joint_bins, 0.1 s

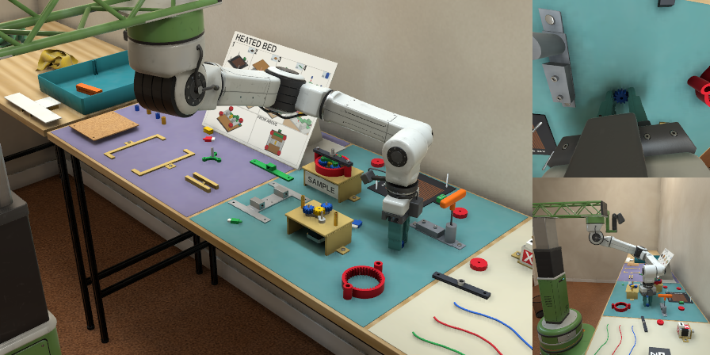R joints -17 71 99 90 -71 -81 -3, 727 -252 15, 0 0 -100, -95 -31 0, 26. Torso joints 460. Base. Camera -407 -1126 934, 57 67 -47, 75 -66 -3

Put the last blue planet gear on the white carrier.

127 131 125 132 126 125 126 0 128 128 128 128
